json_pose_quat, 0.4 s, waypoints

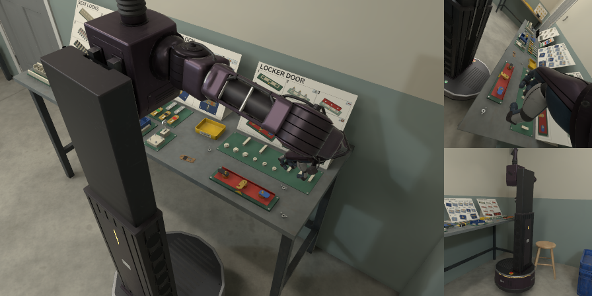R 255 -381 1016, 0 0 -100, 8 100 0, 22, tips 13 16 90, 14 64 91, 5 37 62, -8 34 55, -18 32 50. Base. Camera -435 -694 1803, 55 48 -68, 65 -76 0
{"arm": {"position": [0.255, -0.381, 1.016], "rotation": [0.001, -0.042, -0.999, -0.002], "gripper": 0.022, "thumb": [0.013, 0.016, 0.090], "index": [0.014, 0.064, 0.091], "middle": [0.005, 0.037, 0.062], "ring": [-0.008, 0.034, 0.055], "little": [-0.018, 0.032, 0.050]}, "base": [0.000, 0.000, 0.000]}

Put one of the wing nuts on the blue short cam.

{"arm": {"position": [0.255, -0.380, 0.869], "rotation": [-0.001, -0.038, -0.999, -0.001], "gripper": 0.021, "little": [-0.018, 0.033, 0.050]}, "base": [0.000, 0.000, -0.001]}
